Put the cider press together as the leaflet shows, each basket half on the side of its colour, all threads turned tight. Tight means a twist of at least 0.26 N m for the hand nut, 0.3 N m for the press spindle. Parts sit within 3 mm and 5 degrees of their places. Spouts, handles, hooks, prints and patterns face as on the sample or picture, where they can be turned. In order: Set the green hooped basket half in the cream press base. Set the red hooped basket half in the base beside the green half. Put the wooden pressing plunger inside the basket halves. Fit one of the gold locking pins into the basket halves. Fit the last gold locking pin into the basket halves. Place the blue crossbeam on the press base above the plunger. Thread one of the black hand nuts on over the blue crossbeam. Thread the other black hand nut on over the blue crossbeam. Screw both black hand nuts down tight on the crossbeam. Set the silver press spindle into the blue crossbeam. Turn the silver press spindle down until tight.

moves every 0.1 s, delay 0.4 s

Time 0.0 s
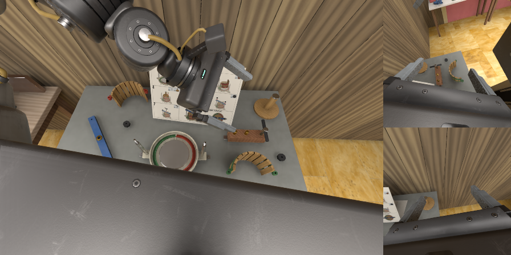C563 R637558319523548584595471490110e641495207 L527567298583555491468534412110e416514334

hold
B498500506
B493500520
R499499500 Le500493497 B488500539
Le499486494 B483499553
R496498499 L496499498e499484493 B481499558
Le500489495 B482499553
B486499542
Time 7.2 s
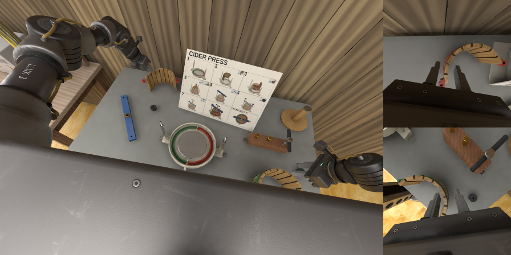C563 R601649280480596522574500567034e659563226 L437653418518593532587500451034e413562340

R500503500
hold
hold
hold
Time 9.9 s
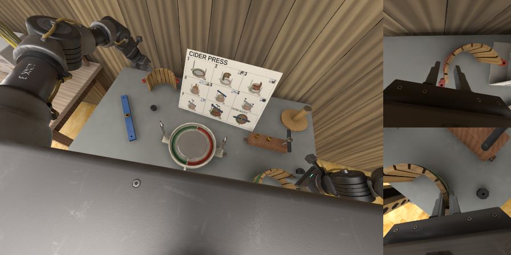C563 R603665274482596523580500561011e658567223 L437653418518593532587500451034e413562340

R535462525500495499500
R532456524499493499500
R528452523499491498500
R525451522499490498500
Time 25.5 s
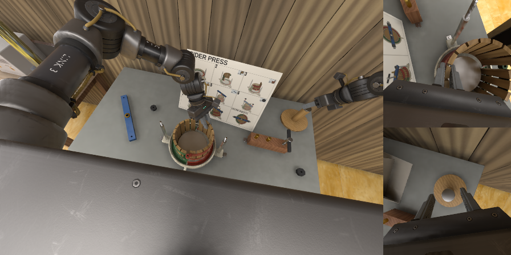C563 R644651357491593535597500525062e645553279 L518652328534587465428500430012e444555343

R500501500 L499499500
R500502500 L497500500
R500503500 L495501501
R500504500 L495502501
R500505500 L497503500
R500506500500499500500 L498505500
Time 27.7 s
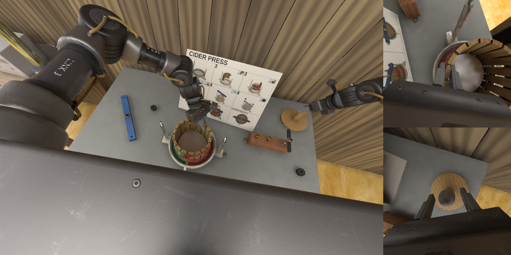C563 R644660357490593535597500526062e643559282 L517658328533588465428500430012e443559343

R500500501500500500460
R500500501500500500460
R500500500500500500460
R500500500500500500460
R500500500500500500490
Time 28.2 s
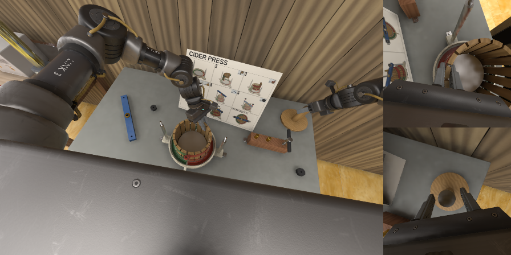C563 R644661357490593535597500526062e643560282 L517658328533588465428500430012e443559343

R500500500500500500490
R500500500500500500490
hold
hold
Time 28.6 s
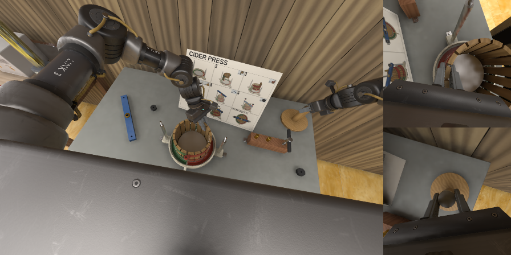C563 R645661357490593535597500526035e643560282 L517658328533588465428500430012e443559343

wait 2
R500494500 L500501499500500500513
R500488500 L500500499
R499477500500499500500 L500499499
R497468498500498500500 L500497499
R492458496500497500500 L499489500
R487452493500496500500 L498481501
R478450490500495500500 L493470505500497502500
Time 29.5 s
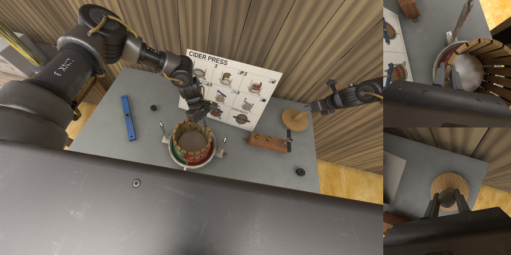C563 R644659357490593534597500526035e643559281 L516658328533588465428500430016e443558343

R470452485500495500500e508470483 L486465511499493504500
R462457482500494500500e507473483 L476472519499488507500
R457463479499493500500e505479486 L469486525499484509535
R453470477499493500500e503483489 L467496526499482509500
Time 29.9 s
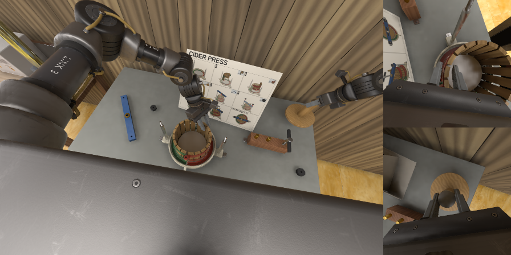C563 R642644356489594534596500529035e647549277 L516654328534588465428500430025e442556343

R451475477499493500500 L470499525499482509500
R449480475499492500500 L471500523499482509500
R447483475499492500500 L473500521499482508500e486491499
R446485476500492501500 L473500518500482508500e487494498
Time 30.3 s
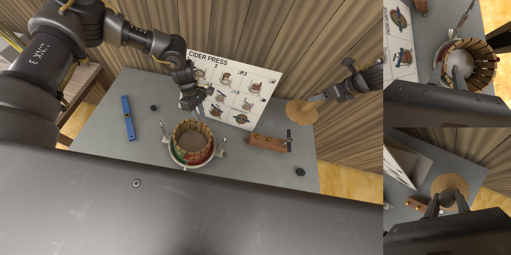C563 R630629350488594533593500536035e650539270 L510644333531590468437494422025e434546344

R445485478500491501500 L473500516500482508500e487495498
R444484485499490500500 L473501514500481508500
R443484492499490500500 L473501512501481507500
R441485500499490500500e473482536 L472501510501481507500
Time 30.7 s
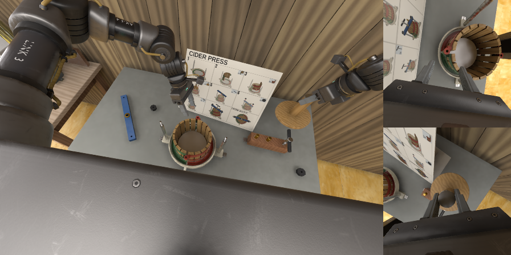C563 R608618339485594530589500546035e650533269 L496643344527593475463486408060e427544343

R442485504500491501500e469482536 L472500508501482506500
R442484506500491501500e464482537 L473500506501481506500
R442485504500492501500e463484535 L473500504501481506500
R443486502501492500500e460485533 L474500503501481506500
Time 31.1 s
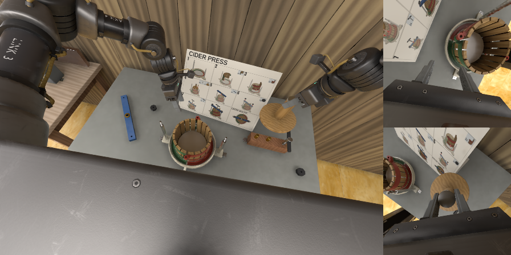C563 R586612332481594527582500558035e644528277 L485643350522596482491483402060e421542342

R443487499501492500500e459484530 L473500501502481505500
R442487496500493501500 L473500500502481505500
R442487493500493501500 L474500498502481505500
R443488490500493501500 L474500498502480504500
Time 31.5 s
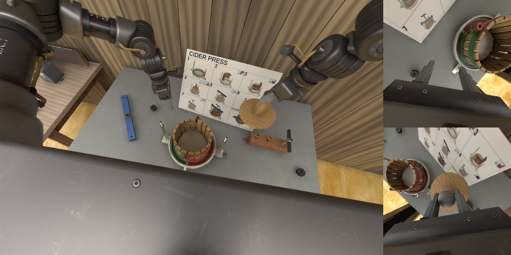C563 R562607334477594524574501567035e630521292 L474643353518598488519485403060e413542340

R444489487501493501500 L474501497503480504500
R444493484501494501500e449489518 L474501497503480504500
R445499481501494500500e448492517 L475502498503481503500
R447509479500494500500e447500517 L474503499503481503500
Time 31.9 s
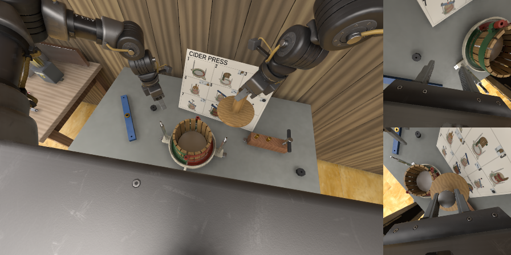C563 R542602333475594522568501574035e613515303 L465643353514599494542489410060e406541338

R452520479500494501500e451511517 L473505499503481503500
R464532481500494501500e460523517 L474506500503480502500
R478540485500495501500e471531515 L475507501504480502500
R490540489500496501500 L475508502504481502500
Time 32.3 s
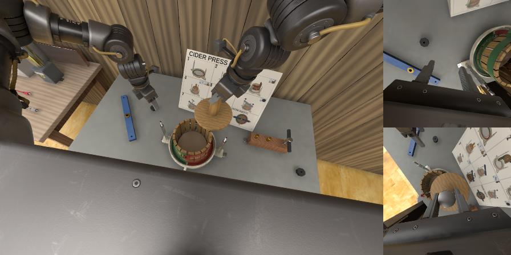C563 R516599326472594520560500580035e592511311 L453644352509600502568495427060e398542335

R497534492 L475509502504481501500
R501525495500499500500 L475511503505480501500
R501516497 L474512504505480501500e482517489
R500507499 L473514505505481500500
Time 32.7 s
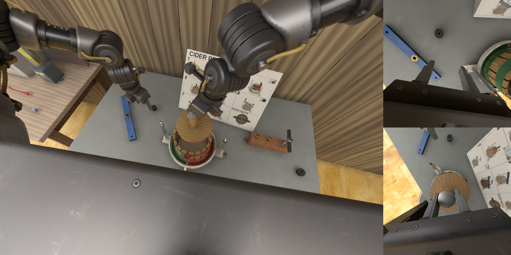C563 R501612319470594518553501585035e576519318 L442646352504600509586501449060e391543331

L473515506505481500500
L474517507506481500500
L474518507506481499500
L474521508506481499500
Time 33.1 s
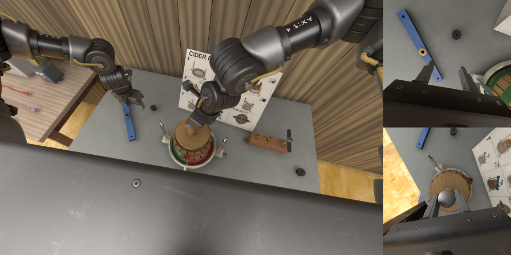C563 R499623316469593518551501586035e573529321 L431651353499599515597505475060e384548327

L473524508506481499500
L473529508507482498500
L475532507506483498500
L484529505505488499500
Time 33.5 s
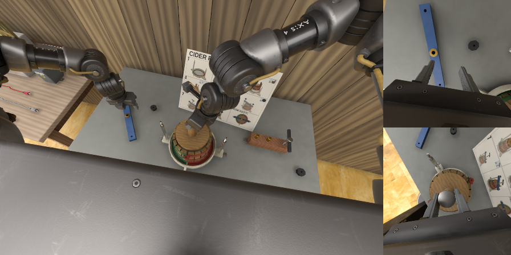C563 R499623316469593518551501586035e573529321 L422657356495598521600505499060e378554322

L493522502503493499500e505513501
L498512500
L500504500501499500500
hold
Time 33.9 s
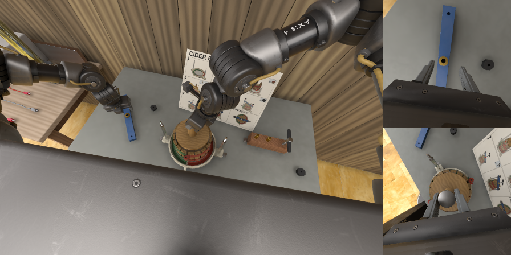C563 R500623316469593518551501586035e573529321 L410669359490596528596501528060e374562318

hold
hold
R500500500
R500501499
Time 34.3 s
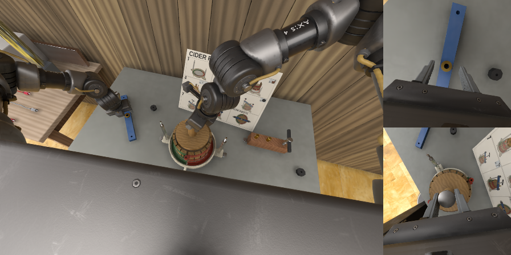C563 R499623316469593518551501586035e573529321 L407676360489595530594500535060e375565318

R500503499
R500505499
R500507500
R500510500
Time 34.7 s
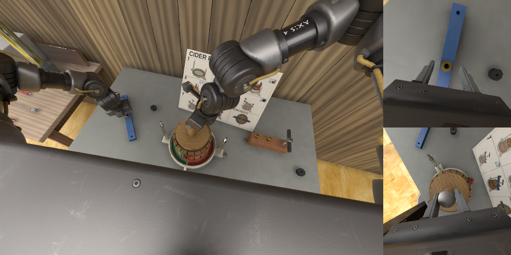C563 R499624316469593518551501586035e573530321 L408676360489595530594500535060e375565318

R500516500
R500522499
R501530499
R501536500
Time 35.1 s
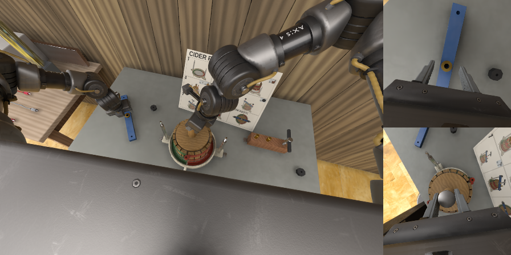C563 R499626316469593518551501586035e573532321 L408676360489595530594500535060e375565318

R501536500
R500532499e498526501
R500524499
R500517499
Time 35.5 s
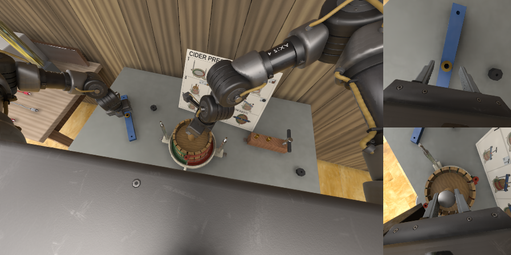C563 R499637316469593518551501586035e572540322 L408676360489595530594500535060e375565318

R501512499
R501508500
R501504500
hold
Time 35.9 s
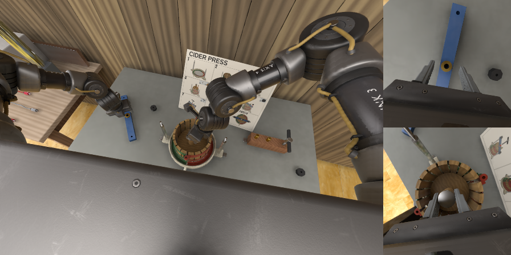C563 R499650316469593518551501586035e571552323 L408676360489595530594500535060e375566318

hold
R500500500500500500515
hold
R500499500
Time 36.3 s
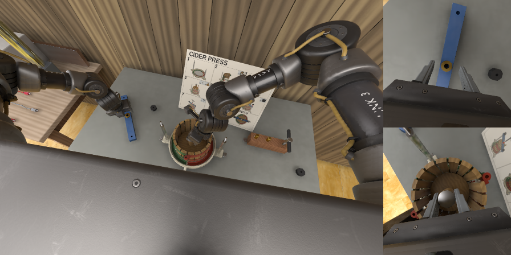C563 R499653317469593518551501586035e572556323 L408676360489595530594500535060e375566318

R500498500
R500494500
R500488500
R501479500
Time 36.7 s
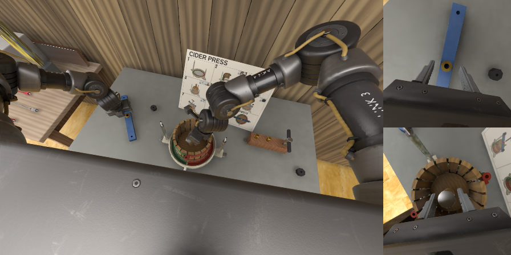C563 R499653317469593518551501586050e572556323 L408676360489595530594500535060e375566318

R504472501500501500500
R518473506498504499500
R535480512496508499485
R548491517494511498500
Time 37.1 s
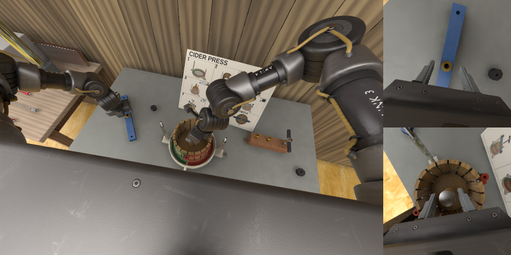C563 R499649316469593518551501586050e572554323 L408676360489595530594500535060e375566318

R555501518493512498500e547492489
R557507519493514497500
R556508517493516496500
R557509513493517496500
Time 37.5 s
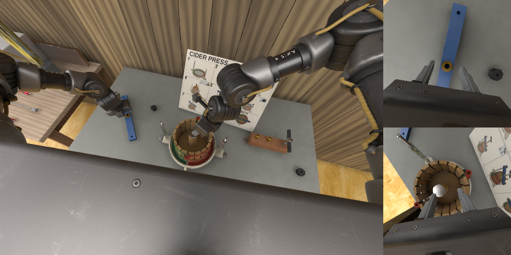C563 R507640319471594517556502583050e579544322 L408676360489595530594500535060e376566319

R557510509493518496500
R559510504493519495500e532499485
R559509500493518495500e530497484
R559509495494518495500
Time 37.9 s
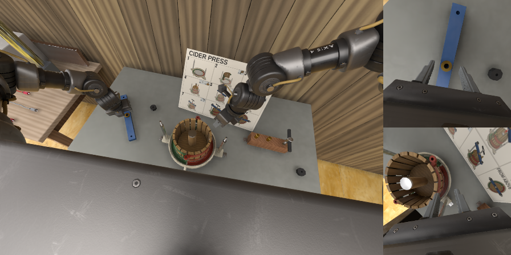C563 R531641327478597513573508568035e597542317 L408675360489595530594500535060e375565318

R558510491495518495500
R557510487495517495500e533508477
R557511485495516495500e534514474
R553513484496514495500e532512474
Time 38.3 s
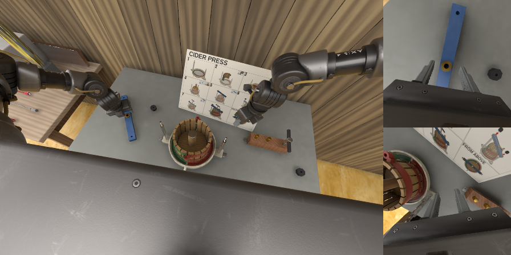C563 R555646329487599507589508546035e611542311 L408676360489595530594500535060e375565318

R549516485497512496500e524510478
R538520489498509496500e518514482
R527522493499507497500e514522485
R514519496e508519491
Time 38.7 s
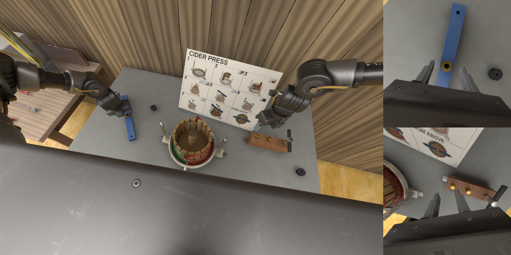C563 R579650324495600502597504523035e626545301 L408675360489595530594500535060e375565318

R506514498500502499500e503513496
R501508499e500506500
hold
hold
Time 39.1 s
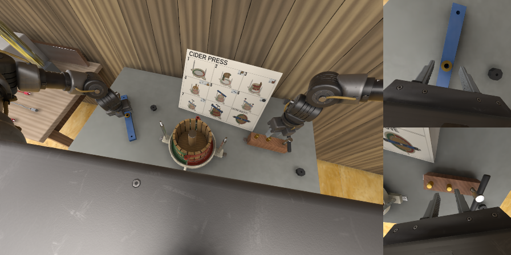C563 R593658320499600500599501511035e635552293 L408676360489595530594500535060e375566318

hold
hold
R500504500500501500500
R500508500500503500500
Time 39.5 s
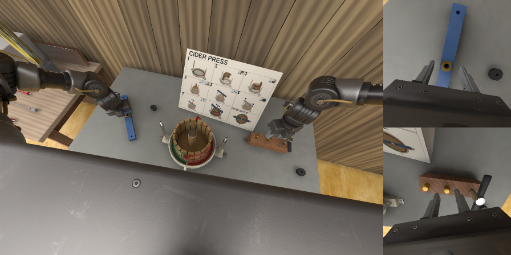C563 R594661320500600500600500510035e635555293 L408675360489595530594500535060e375565318

R499513500500503500500
R499516500500502500500
R500515500
R500511500
R500506500
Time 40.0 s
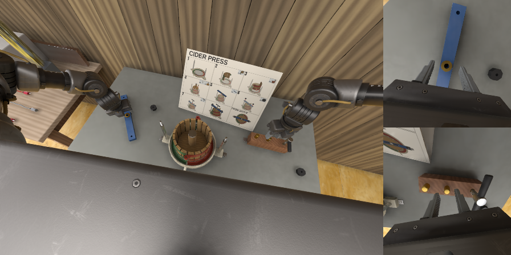C563 R594662319500600500600500508035e635556293 L408675360489595530594500535060e375565318

hold
hold
R500499500500501500465
hold
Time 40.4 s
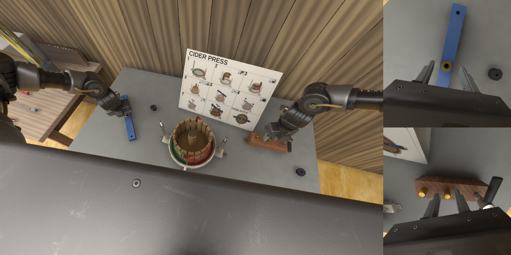C563 R594668320500600500600500506035e634560293 L408675360489595530594500535060e375565318

R500500500
hold
hold
hold
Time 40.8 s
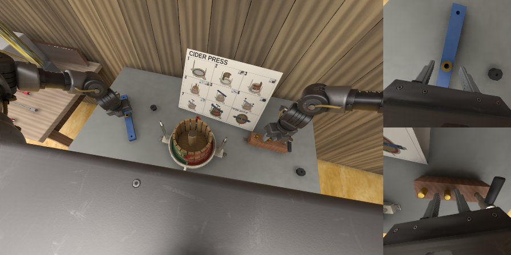C563 R594668320500600500600500505035e634561293 L408675360489595530594500535060e375565318

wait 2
R500494500
R500488500
R500479500
R500471500
R500465500
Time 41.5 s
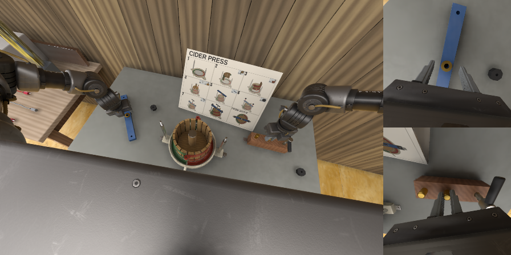C563 R594669320500600500600500505015e634561293 L408675360489595530594500535060e375565318

R500461500
R498454500500501500500e503467497 Le500499500
R494448500500502500500
R484446501499503500500
